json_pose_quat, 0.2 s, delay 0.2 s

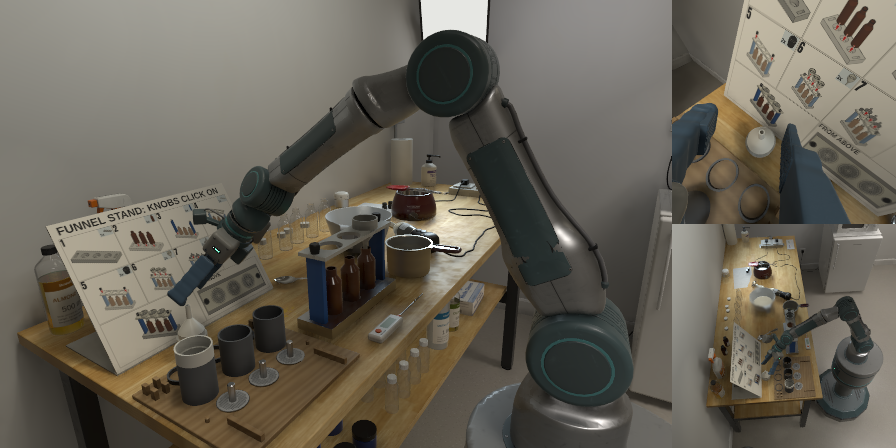R 701 82 127, 63 22 -75, 34 -94 1, 76. Base. Camera 29 628 484, 50 -81 -29, -86 -52 -4
{"arm": {"position": [0.701, 0.082, 0.127], "rotation": [0.058, -0.920, -0.164, -0.352], "gripper": 0.076}, "base": [0.000, 0.000, 0.000]}

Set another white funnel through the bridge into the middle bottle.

{"arm": {"position": [0.701, 0.076, 0.074], "rotation": [0.050, -0.923, -0.140, -0.356]}}
